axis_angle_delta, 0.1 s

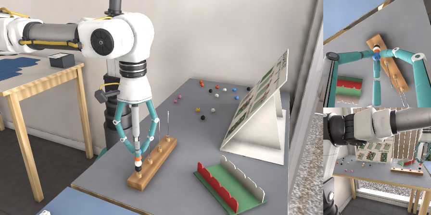R 271 -618 908, 0 0 -100, -26 97 0, 13, tips 0 -14 199, 11 6 199, -11 6 199. Base. Camera 421 -1143 1283, -15 89 -43, 99 16 0

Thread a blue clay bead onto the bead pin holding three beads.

position: 0.1 0.0 0.0; gripper: 0.0; thumb: 0.0 0.5 -0.2; index: -0.5 -0.4 -0.2; middle: 0.6 -0.4 -0.2
base: 0.0 0.0 0.0
